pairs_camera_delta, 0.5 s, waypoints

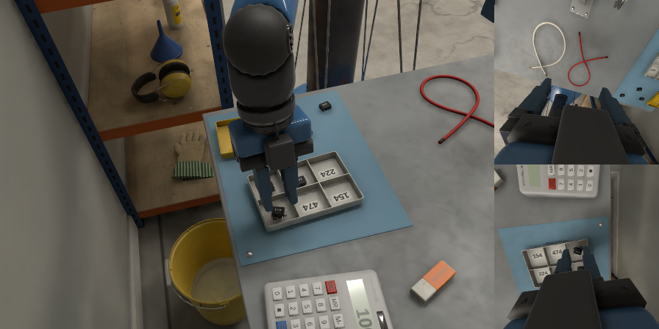R 44 44 592, 15 80 58, -96 27 -13, 25. L 386 -228 592, 8 65 76, -94 31 -17, 94. Camera 528, -8 -65 -76

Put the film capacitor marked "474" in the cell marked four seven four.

R: position x=+3 y=+20 z=+22 | L: position x=+0 y=+1 z=+0
